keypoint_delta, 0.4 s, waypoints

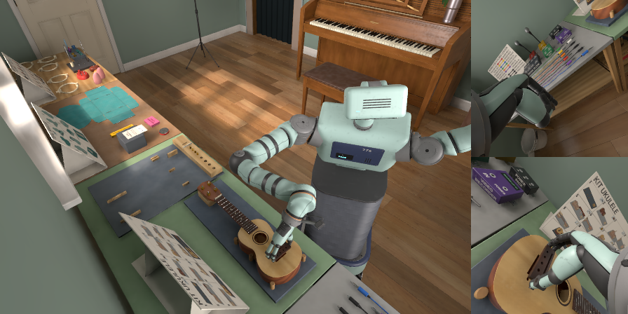R 89 895 540, -1 100 1, -79 0 -62, 69, tips 12 -2 104, 20 79 105, 6 79 105. L 645 801 489, 0 100 0, 65 0 76, 0, tips 18 -37 68, 15 -41 105, 5 -37 62. Base. Camera 1003, -4 66 75, 100 7 0

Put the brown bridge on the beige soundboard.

R499508499489501490512501509t501517501i499490501m500492500 L500500500500500500500500500t501500500i500500500m500500500 B500500500
